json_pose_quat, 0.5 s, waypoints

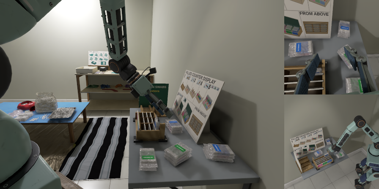R 558 -13 155, 37 -59 -72, -63 -73 27, 72. Base. Camera 43 -283 400, 76 58 -28, 61 -79 3
{"arm": {"position": [0.558, -0.013, 0.155], "rotation": [0.242, 0.886, -0.275, 0.284], "gripper": 0.072}, "base": [0.000, 0.000, 0.000]}

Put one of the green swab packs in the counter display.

{"arm": {"position": [0.550, -0.102, 0.113], "rotation": [0.082, 0.979, -0.185, -0.022]}}
